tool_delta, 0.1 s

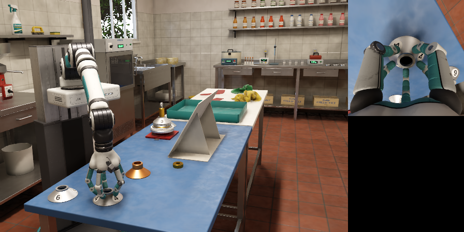R -242 508 1016, 0 100 0, -86 0 51, 54, tips 0 -35 146, 34 -11 146, 21 29 146, -21 28 147, -34 -11 147. Base. Camera 543, 0 24 97, 100 2 0

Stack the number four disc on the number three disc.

R500500500500500500487t500508500i492503500m495493500r505493500l508502499
